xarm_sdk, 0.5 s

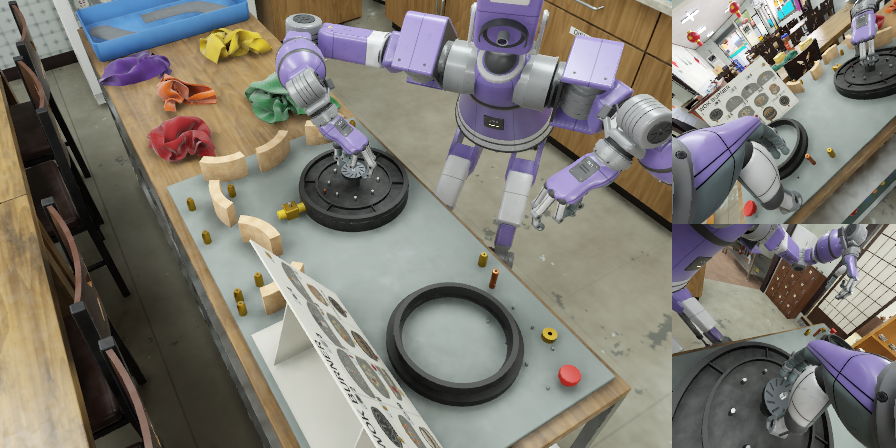R 366 -256 94, 0 2 -100, 13 99 2, 57, tips 15 11 124, 25 83 126, 6 83 125, -10 43 56. L 469 204 209, 0 0 -100, -70 71 0, 56, tips 15 -11 124, 24 -80 126, 6 -83 125, -10 -40 66. Base. Camera 1280 175 967, -61 -32 -73, -43 90 -4
right.set_servo_cartesian([366.1, -255.6, 93.5, 179.1, -0.2, 172.5])
right.set_gripper_position(507)
right.move_thumb(15.0, 10.9, 124.2)
right.move_index(24.5, 83.2, 125.7)
right.move_middle(6.4, 83.0, 124.8)
right.move_ring(-10.4, 42.5, 55.9)
left.set_servo_cartesian([468.8, 204.2, 208.9, 179.9, -0.1, -135.5])
left.set_gripper_position(494)
left.move_thumb(15.2, -11.0, 124.3)
left.move_index(23.8, -80.2, 125.6)
left.move_middle(5.8, -83.3, 125.3)
left.move_ring(-9.8, -39.8, 66.5)
base.move(0.0, 0.0, 0.0)

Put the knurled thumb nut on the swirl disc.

right.set_servo_cartesian([403.3, -284.5, 138.7, 179.3, -0.5, 165.1])
right.set_gripper_position(602)
right.move_thumb(15.0, 5.9, 124.2)
right.move_index(23.5, 88.3, 125.7)
right.move_middle(6.3, 87.6, 124.8)
right.move_ring(-10.4, 40.6, 64.9)
left.set_servo_cartesian([540.7, 234.6, 166.7, 180.0, 0.2, -136.5])
left.set_gripper_position(277)
left.move_thumb(16.2, -32.3, 122.3)
left.move_index(22.8, -68.1, 124.6)
left.move_middle(6.5, -68.1, 123.3)
left.move_ring(-9.8, -40.8, 64.5)
base.move(0.0, 0.1, 0.0)
